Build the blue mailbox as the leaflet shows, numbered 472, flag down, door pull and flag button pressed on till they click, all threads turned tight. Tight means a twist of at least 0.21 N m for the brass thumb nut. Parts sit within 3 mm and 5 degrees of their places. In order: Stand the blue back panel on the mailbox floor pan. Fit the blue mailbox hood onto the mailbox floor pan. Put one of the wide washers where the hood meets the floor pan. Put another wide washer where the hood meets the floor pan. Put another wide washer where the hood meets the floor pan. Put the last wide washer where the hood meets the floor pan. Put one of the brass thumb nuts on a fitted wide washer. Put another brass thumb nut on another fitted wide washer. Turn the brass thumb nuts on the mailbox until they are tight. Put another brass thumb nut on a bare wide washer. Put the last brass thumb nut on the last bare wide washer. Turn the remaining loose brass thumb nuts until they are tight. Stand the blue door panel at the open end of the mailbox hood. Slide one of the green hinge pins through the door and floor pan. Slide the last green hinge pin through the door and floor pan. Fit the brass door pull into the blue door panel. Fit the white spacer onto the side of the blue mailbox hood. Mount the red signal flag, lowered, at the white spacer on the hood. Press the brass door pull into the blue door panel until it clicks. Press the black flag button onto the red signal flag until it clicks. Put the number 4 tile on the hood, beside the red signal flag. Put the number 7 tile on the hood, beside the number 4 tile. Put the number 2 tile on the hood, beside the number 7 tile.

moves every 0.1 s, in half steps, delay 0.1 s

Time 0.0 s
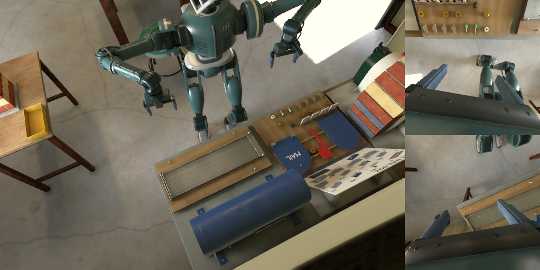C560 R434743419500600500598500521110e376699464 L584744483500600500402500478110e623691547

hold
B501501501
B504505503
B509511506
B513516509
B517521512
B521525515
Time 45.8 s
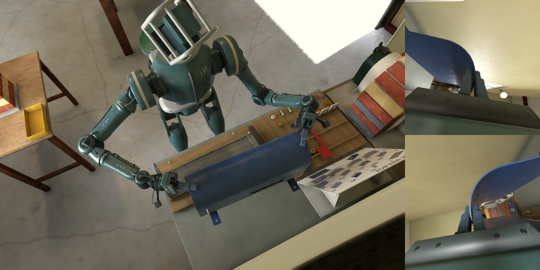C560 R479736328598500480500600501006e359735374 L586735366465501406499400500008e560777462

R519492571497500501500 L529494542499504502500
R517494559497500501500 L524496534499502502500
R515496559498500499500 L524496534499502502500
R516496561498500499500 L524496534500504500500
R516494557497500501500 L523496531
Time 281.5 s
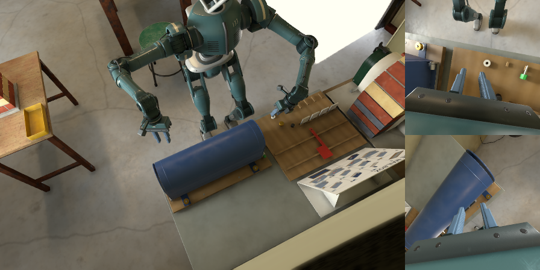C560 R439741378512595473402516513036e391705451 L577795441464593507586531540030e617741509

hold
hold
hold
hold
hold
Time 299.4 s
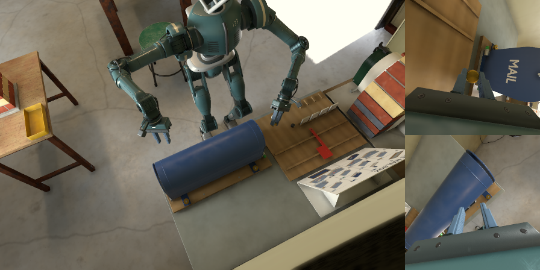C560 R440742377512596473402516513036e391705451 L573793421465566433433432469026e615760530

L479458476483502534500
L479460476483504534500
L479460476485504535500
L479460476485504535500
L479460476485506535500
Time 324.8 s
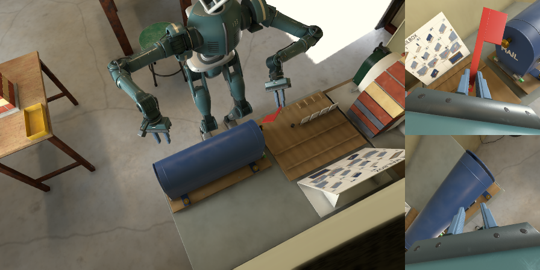C560 R440742376512596473402516513036e391705451 L573758427515552416422558522015e624738520

L409496510482518472500e468522448
L410506508482518472500e461528448
L411518506482516472500e453536447
L413524505481514470500e449536448
L418532505481514470500
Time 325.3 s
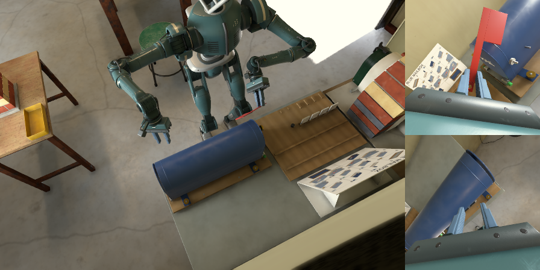C560 R440742377512596473402516513036e391705451 L549761429512534407444580522015e613746506

L421538501481514470500
L424546498481512470500
L427550495482510468500e438534465
L431554492482508468500e437528467
L436556490481508470500e438526471
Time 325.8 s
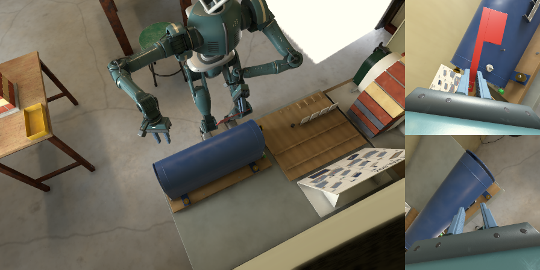C560 R440742376512596473402516513036e391705451 L529773428510515402472595512015e597755496

L446556485483508471500
L456550480484506473500
L471540475487504478500
L484530473491502484500
L497516478493502489500
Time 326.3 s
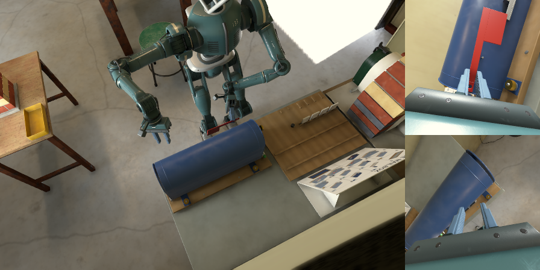C560 R440742376512596473402516513036e391705451 L520784423507500400493600500015e586760492

L504506484
L503500491499500497500
L501500496
hold
hold
hold
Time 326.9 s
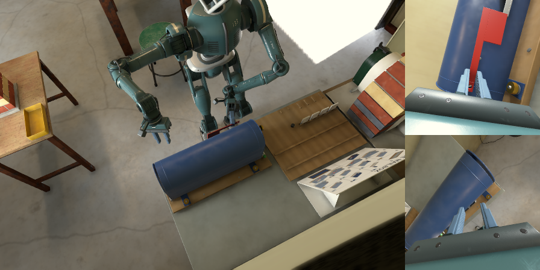C560 R440742376512596473402516513036e391705451 L520786420506498400497600498015e584760491

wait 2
L505500493
L507500486
L510500484
L507500487
L504500489497500501500
L503498491e498494493
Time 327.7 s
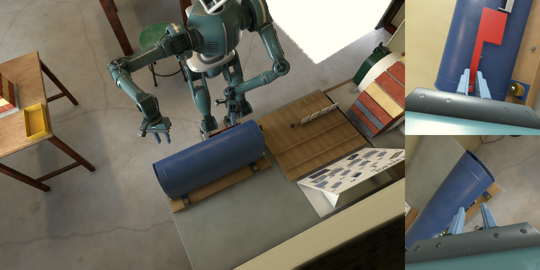C560 R440742376512596473402516513036e391705451 L521786417506498400497600497015e585759491

L503500492500500500500
L505500493
hold
hold
hold
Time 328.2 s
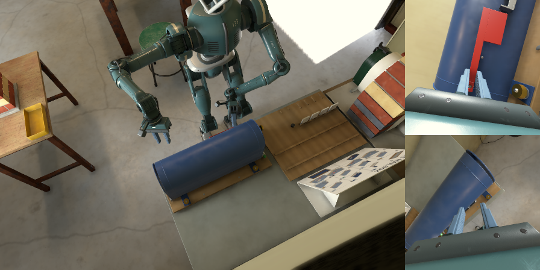C560 R440742376512596473402516513036e391705451 L522785416506497400497600497015e585758490

L502500494
L504500489
L507500487
L503500491
L502500494501500496500
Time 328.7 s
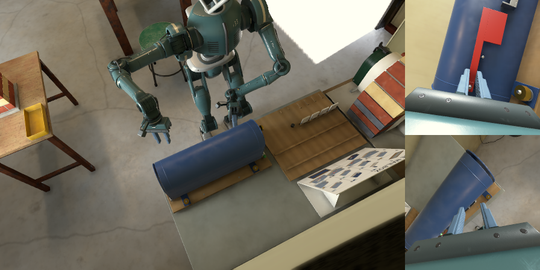C560 R440742376512596473402516513036e391705451 L523785413506497400497600497015e585758490

L501502498503500492500
hold
L500502500501500496500
L500500500
hold
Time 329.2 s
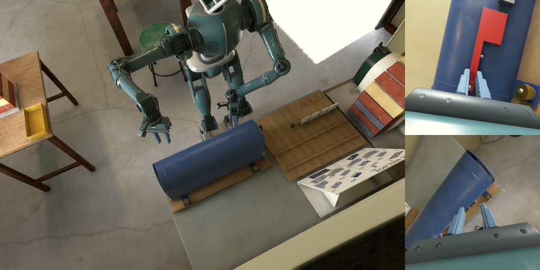C560 R440742376512596473402516513036e391705451 L523786413506498400502600499015e585757490

hold
L500500500500500500512
hold
hold
hold
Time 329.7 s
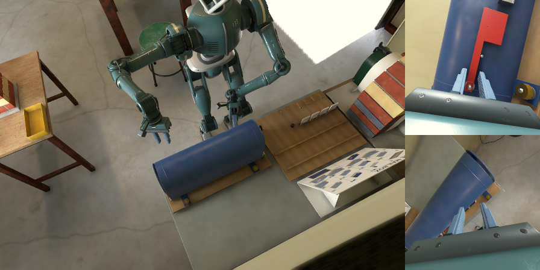C560 R440742376512596473402516513036e391705451 L523786413506499400502600499027e585757490

L499500504
L496500524
L492502546
L496510571498512495500e526502518
L506516585494526492500e551490525
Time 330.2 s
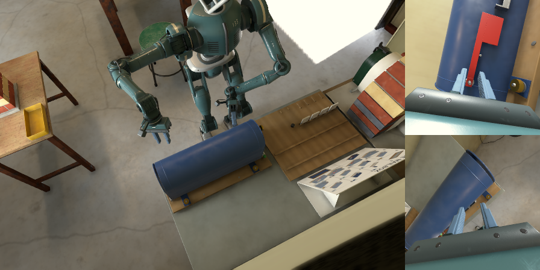C560 R440742376512596473402516513036e391705451 L522787422503498400503600498027e588759492

L538512571493532491500e578468530
L567500543492534493473
L583484506490534492500e602438547
L583472481488534492500e592440556
L579464464488534492500e574440550
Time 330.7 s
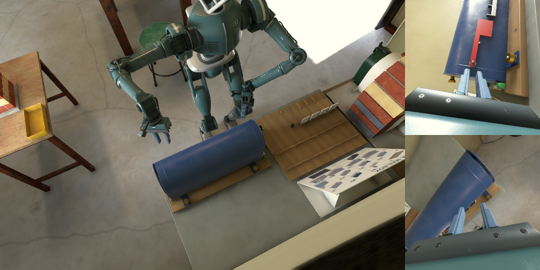C560 R440742377512596473402516513036e391705451 L538785430473492404509599489007e610747503

L572460458489534490500e556434535
L568460452489534490500e540444525
L565458449488534492500
L560458445487532493500
L549456441487532493500e494460475
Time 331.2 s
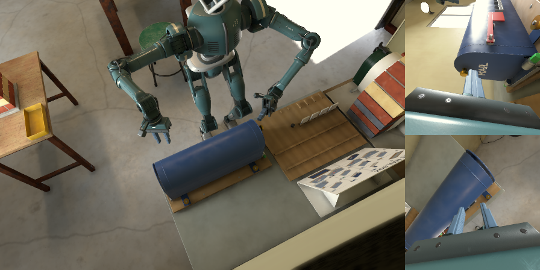C560 R440742377512596473402516513036e391705451 L556774418445485418512596475000e620731507

L529458436487534493500e477472458
L514462437483530488500e468488452
L500476460462512465500e480506474
L499492485434492440500e497518503
L500500500419482429500e504520512
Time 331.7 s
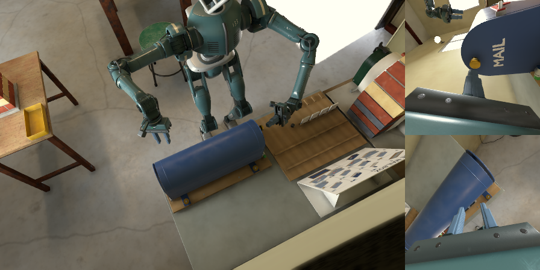C560 R440742376512596473402516513036e391705451 L560766406427483433531579446000e615730500

L502500501416478425500
L500500500416478425500
L499498502416480425500
L501500503416480425500e503512510
L500500500416480425500
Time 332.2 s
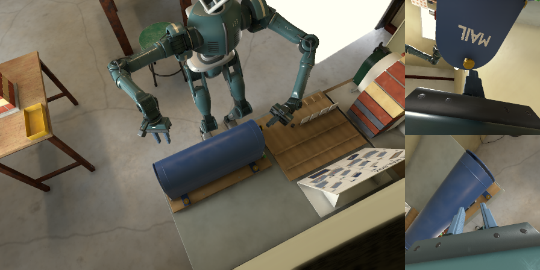C560 R440742377512596473402516513036e391705451 L560766406428483433569489429000e616734503

L498500499415480423500
L500500500415480423500
L500498500416480425500
L500500500416480425500
L500500500416480425500
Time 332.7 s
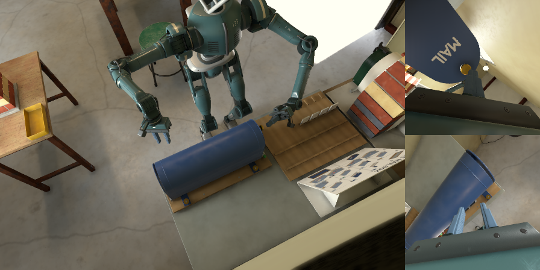C560 R440742376512596473402516513036e391705451 L560766406428483433539410481000e616739507

L502500501416480425500e499516508
L502500501416480425500e501506504
L500500500421482429500
L498500499450488455500e500498500
L500500500481494482500
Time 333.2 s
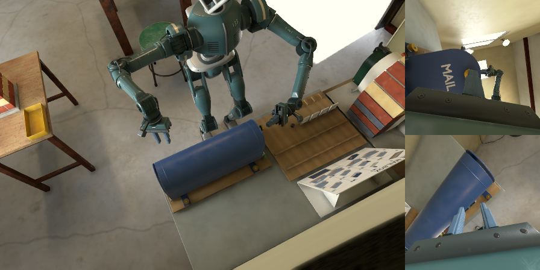C560 R440742376512596473402516513036e391705451 L560766406428483433479413545000e616742508

hold
hold
hold
L486500493501502498500
L476500485
L474498484499502497500
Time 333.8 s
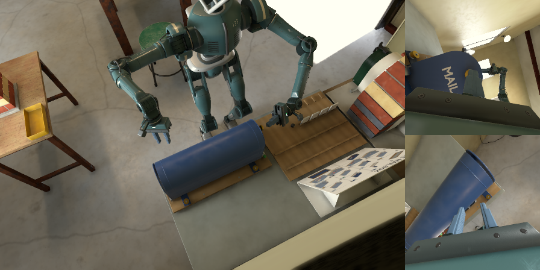C560 R440742377512596473402516513036e391705451 L558766405427483433477415547000e615741506

L481500489
L480500491
L480500491
L470500489
L465500485
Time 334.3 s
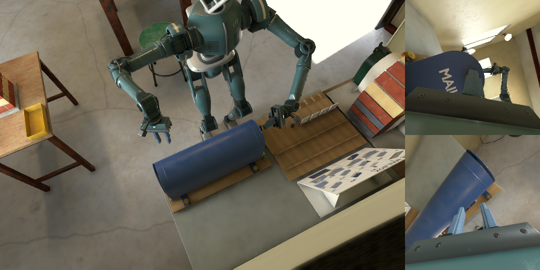C560 R440741377512596473402516513036e391705451 L556766403427483433476415547000e614742504

L462500487
L464500487
hold
hold
L482502496
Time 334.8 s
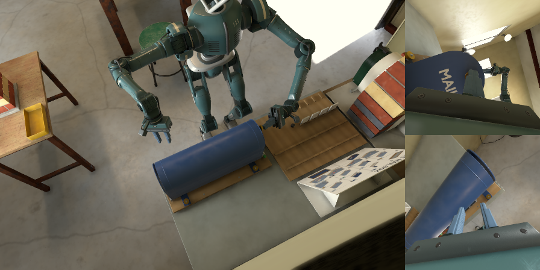C560 R440741377512596473402516513036e391705451 L555766403428483433476415547000e613742504

L502502505502502501500
L521502514502500501500
L535500521
L531500515
hold
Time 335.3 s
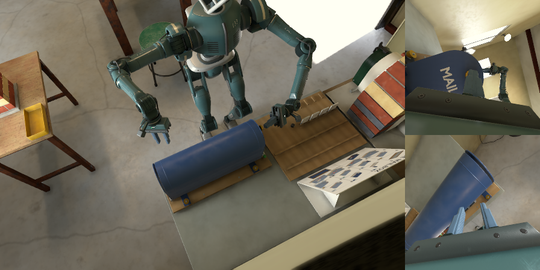C560 R439742377512596473402516513036e391705451 L560766406428483433477415547000e616741507

hold
hold
L514502507505494515533
L527506514511488529500
L529510515512486536500
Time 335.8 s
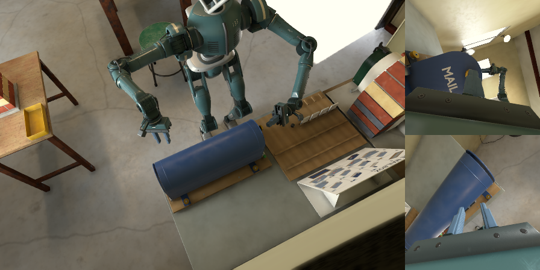C560 R440742376512596473402516513036e391705451 L562766407431480431482412544006e617744511

L526510509512486536500
L523512508512488536500
L523512508511488536500
L521510506511488536500e494524517
L521510506511486536500
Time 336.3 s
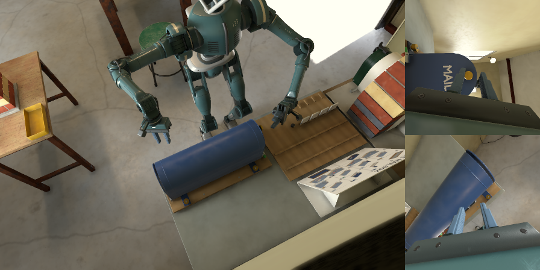C560 R440742376512596473402516513036e391705451 L569769410448468421508406534033e616752517

L519510507511488536500
L519512507511488536500
L520512505511488536500
L517512506511488536500
L519510507508488537500
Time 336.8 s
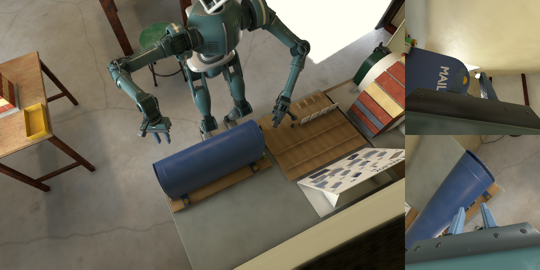C560 R440742376512596473402516513036e391705451 L573772411467462413532409528033e614757521

L519510507508488537500
L518512504508488537500
L518512504508488537500
L517510506506488536500
L517510506506488536500
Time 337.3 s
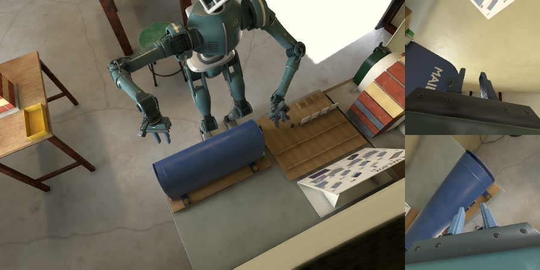C560 R440742376512596473402516513036e391705451 L578775413490461408558423526033e611764525

L517512506505488538500
L517512506505488538500
L517512506505488538500e489514507
L517512506506490536500
L517512506504488536500
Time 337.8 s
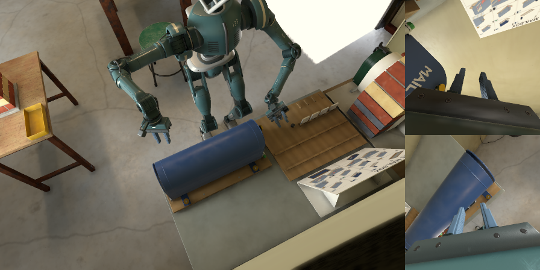C560 R440742377512596473402516513036e391705451 L583779415515467407579448531033e607769528

L517512506504488537500
L515514505504488537500
L515512505504488537500
L514512507504486537500
L516512508504486537500
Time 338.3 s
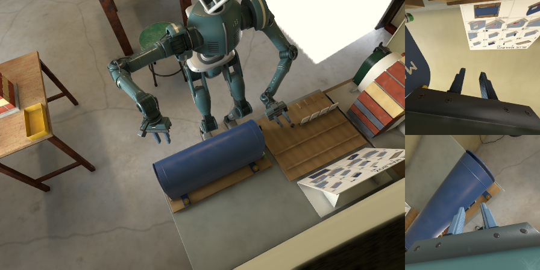C560 R440742376512596473402516513036e391705451 L587782416535479409589476539033e602774530

L514514507504488537500
L515514505504488537500
L514514507502486537500
L514512507502486535500
L513512507502486535500
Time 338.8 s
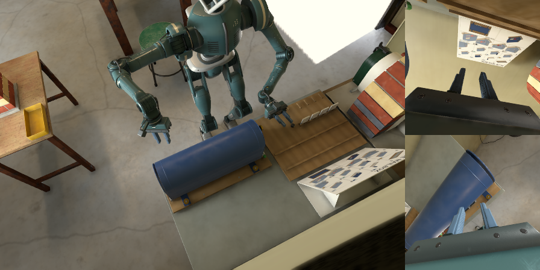C560 R440742376512596473402516513036e391705451 L591786419550495414587505550033e598777532

L513514507502486537500
L513514507502486537500
L510512508502488535500
L507508505503492522500
hold
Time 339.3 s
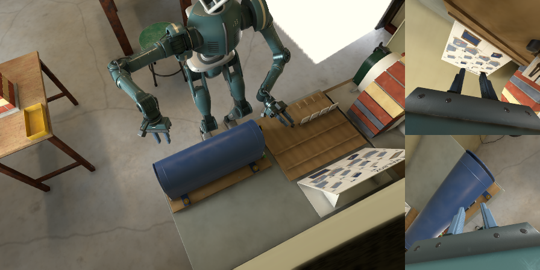C560 R440742376512596473402516513036e391705451 L594789420558513420575529559033e595779532

hold
hold
hold
L505504504499494515500
L511510506500486530500
L510514508502484537500
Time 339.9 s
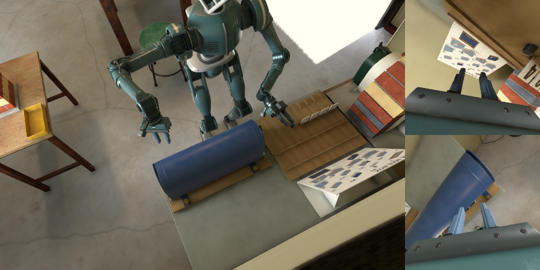C560 R440742376512596473402516513036e391705451 L594790421559517421571534561033e594780532

L508514507502484537500
L510514508502484537500
L510514508502484535500
L510512508502484535500
L508512507502484535500
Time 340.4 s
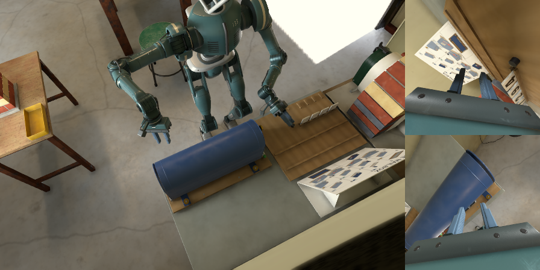C560 R440742376512596473402516513036e391705451 L597794423561540432544554572033e590782530

L508512507502484537500
L507512509504484537500
L507512509504484536500
L506512506502484535500
L506512506502482535500
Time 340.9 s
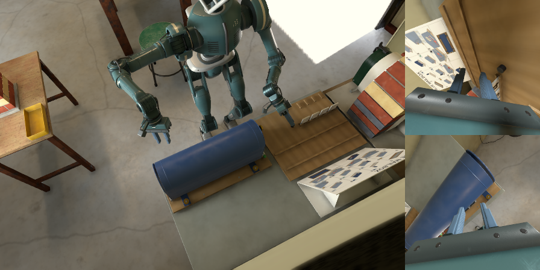C560 R440742376512596473402516513036e391705451 L599796425554559441516562577033e587783528

L506510508504482536500
L508508507505482534500
L506510506503482533500
L506510508502482535500
L506510508504482536500
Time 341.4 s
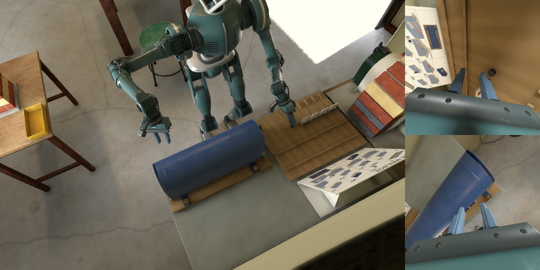C560 R440742376512596473402516513036e391705451 L600799427540577451480559578033e584783524

L504508506505484534500
L504508506505482534500
L504508508507482534500
L504506508507482534500
L504506508506482536500
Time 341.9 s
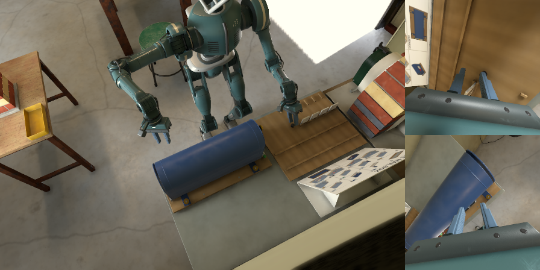C560 R440742376512596473402516513036e391705451 L601802429520589460451545575033e582782520

L504506506506482536500
L504506506507482534500
L504506508508484532500
L504504506508484532500
L504502506508484532500
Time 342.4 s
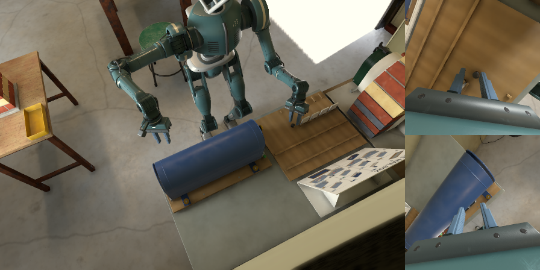C560 R440742376512596473402516513036e391705451 L602803431499594466430524568033e581781516

L502502505506486530500
L501502504506488525500
L501502503505492517500
L502502501504496508500
L500502500501498504500
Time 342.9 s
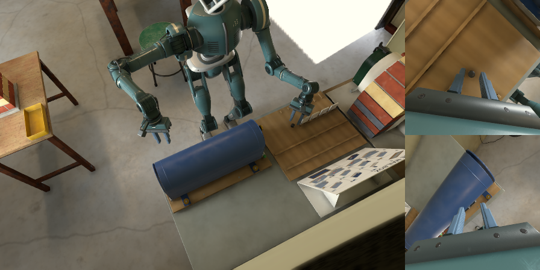C560 R440742376512596473402516513036e391705451 L603803432479593470419501559033e582778511

L500500500499498502500
hold
L500500500
hold
hold
hold
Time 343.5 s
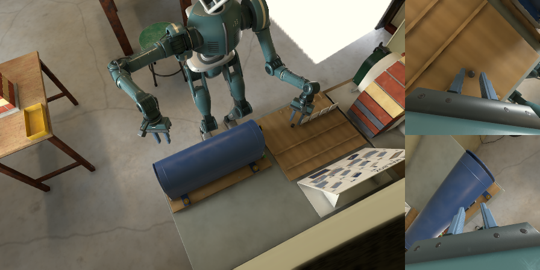C560 R440742376512596473402516513036e391705451 L602803432478593470419500558033e582778511

L498516499
L498532499
L497542501502500501500
L499540502
L500534500
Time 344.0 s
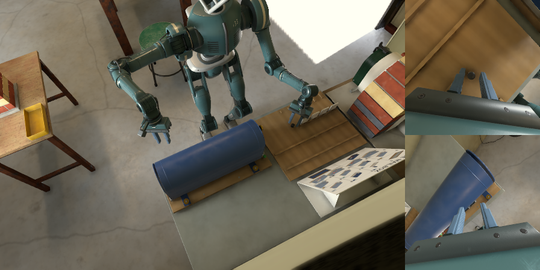C560 R440742376512596473402516513036e391705451 L602811432478593471419499558033e581779513

L500524500
hold
L500504500
L500500500
L500500500500500500476
hold
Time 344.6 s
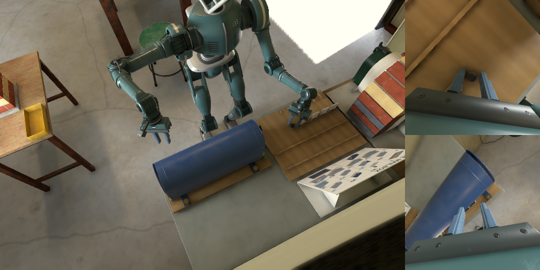C560 R440742376512596473402516513036e391705451 L602814432478593471419499558033e580780514

hold
hold
hold
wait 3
L500492500
L498480499501500498500
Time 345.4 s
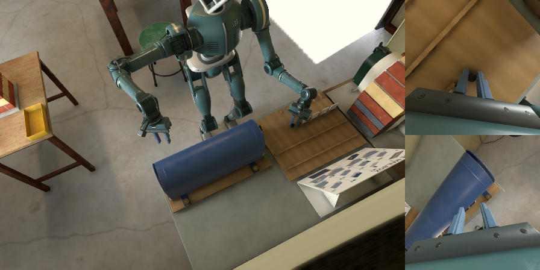C560 R440742376512596473402516513036e391705451 L602814432478593471419499558019e580780514

L491464501501498485500
L482456502502496471500
L469456504503496463500
L463460502501496462500
L459464502498498463500
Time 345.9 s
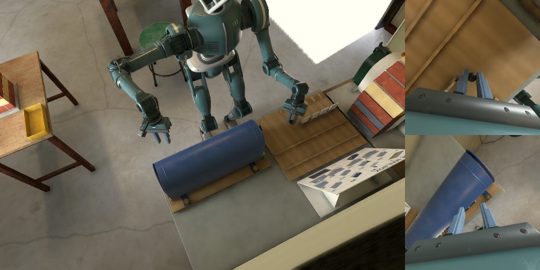C560 R440742376512596473402516513036e391705451 L597803432503596472419519556019e577782515

L455464501494498464500
L453466500491500465500
L453466500489502464500
L453466500489504466500
L451466500486504467500
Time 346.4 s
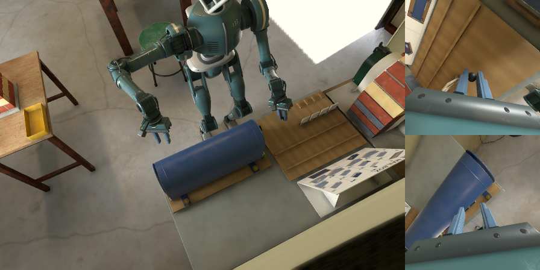C560 R440742376512596473402516513036e391705451 L585794432533587464431549554019e573784517

L452468498484506467500
L449468499482508468500
L448468498480512472500
L446470498478514473500
L446472498477514475500
